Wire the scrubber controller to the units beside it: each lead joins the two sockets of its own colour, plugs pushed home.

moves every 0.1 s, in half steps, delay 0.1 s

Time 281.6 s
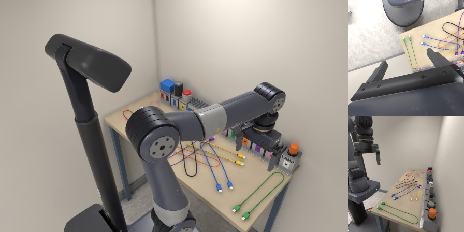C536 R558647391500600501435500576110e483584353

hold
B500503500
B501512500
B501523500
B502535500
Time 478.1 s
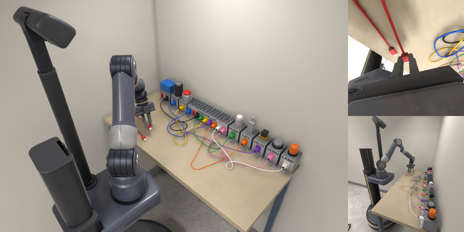C536 R460713523523591465583500556017e445606479

R507472581500438500500
R507480587500436500500
R507486587500436500500
R507492587500436500500
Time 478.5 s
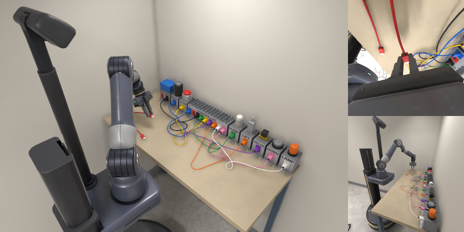C536 R462707542537591479549500587017e442610483

R507494584501436502500
R507498584501436502500
R507500584501436502500
R507504584502436499500
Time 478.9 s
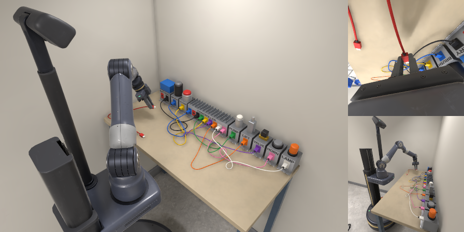C536 R463706561542591498503501600017e441614488

R507506584502436499500
R508508586501436502500
R508512586501440502500
R512520590501448502500
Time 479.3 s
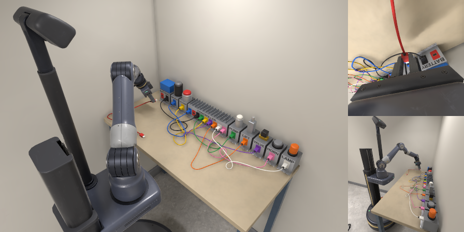C536 R465708579538591518457500590017e444621493

R515526593500456500500
R516532573500470500500
R515532548501482502500
R513528524
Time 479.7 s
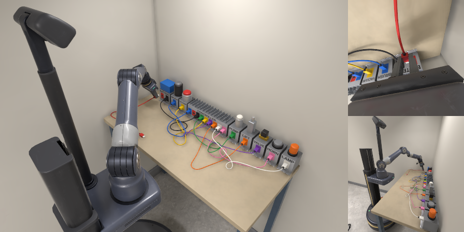C536 R468714597532591527434501575017e447635501

R511524512
R507514502
R503504497
hold
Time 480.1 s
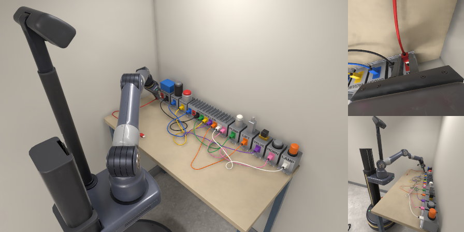C536 R470719600531591529432500574017e448638503

hold
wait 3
R497496497
hold
hold
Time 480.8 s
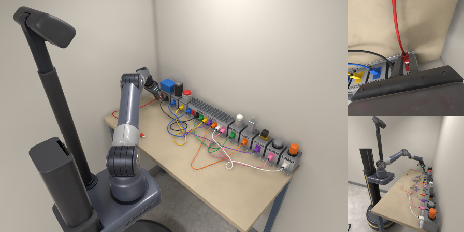C536 R470718600531591528432500574017e448638503

hold
R505496503502498499500
R509496508502496499500
R509496508
R508498506
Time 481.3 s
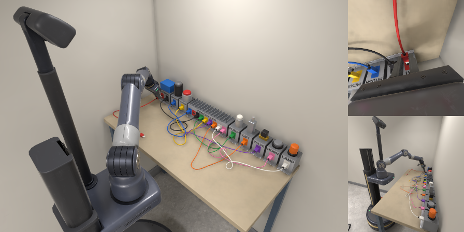C536 R471718601531590529431500572017e448639504

R507498505502500499500
R507498505
R507496505
R508498506
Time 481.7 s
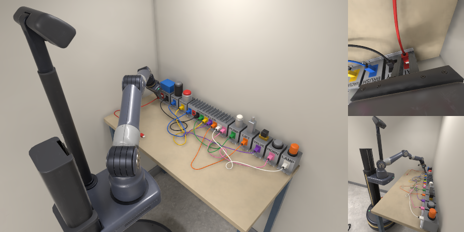C536 R473718603531590530431500572017e449641504

R509496508
R512496511
R516496515
R517498517
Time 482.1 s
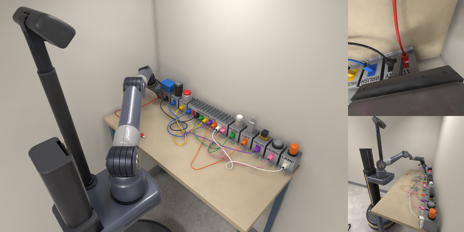C536 R474718603531591528431501573017e450645505

R519498515
R515498514
R509498508
R500498500
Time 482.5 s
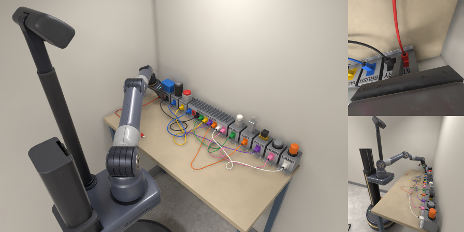C536 R475718604531591529431500573017e450645506

R499496498
R497496497
hold
hold
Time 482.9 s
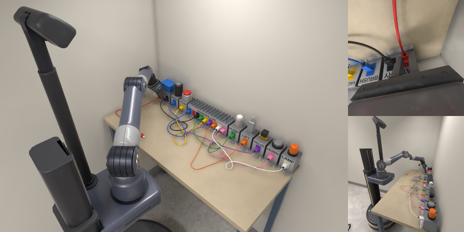C536 R475718604531590530431500573017e450644505

hold
R499496496500500500510
R499496496500500500506
hold
hold
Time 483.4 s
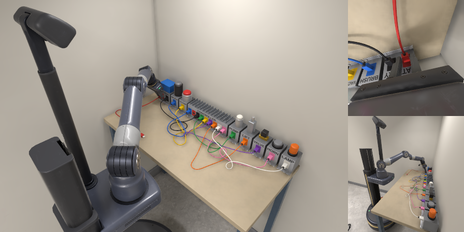C536 R474718604531590529431500573023e450643505

R497492497
R493482492
R489470481501504502500
R484460463501514502500
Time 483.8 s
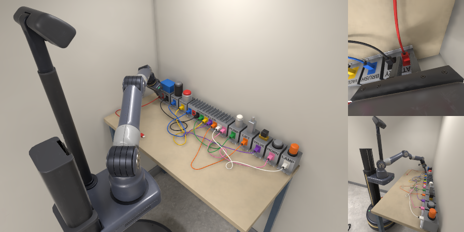C536 R473715602531590529432500573023e449640504

R477460438500530500509
R472470410499546498500
R473480399500556500500
R477486401500558500500
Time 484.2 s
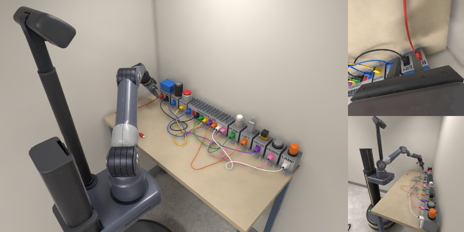C536 R467709586539590519457499590032e444625496

R479492406500560500500
R476496409500562500500
R476500409500560500500
R474502403499560498500
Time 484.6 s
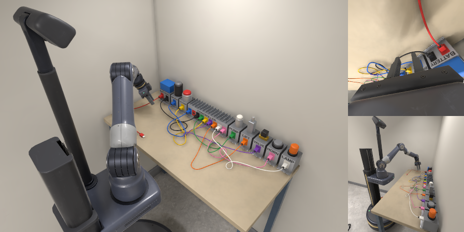C536 R462708567543590501500499600032e440618491

R473504396498560501500
R469508392498560501500
R466510389500560500500
R465514384500560500500
